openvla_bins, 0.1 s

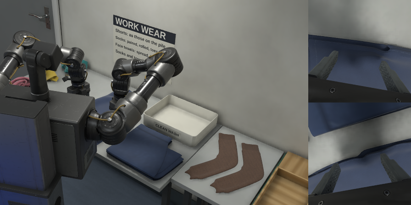R -169 80 1775, -9 83 56, -62 39 -68, 83. L -389 14 1882, -5 84 54, 68 -37 64, 86. Base. Camera 1847, 5 -84 -54

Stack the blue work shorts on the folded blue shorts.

128 125 133 127 129 128 181 133 123 132 128 127 127 183 128 128 128
